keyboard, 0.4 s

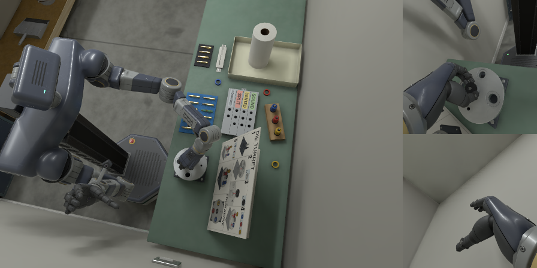R -324 714 65, 76 -50 -41, -52 -85 9, 96, tips 15 -12 123, 21 106 124, 4 106 125, -13 107 122, -28 104 102. L -128 1172 287, -1 100 0, 81 1 59, 23, tips 21 -28 124, 24 -65 124, 5 -68 125, -10 -41 57, -22 -41 51. Base. Camera 1271, -6 94 34, 100 6 0

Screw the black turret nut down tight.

L> q3 x12 thumb 13 16 6 index 0 -6 2 middle -2 -9 3
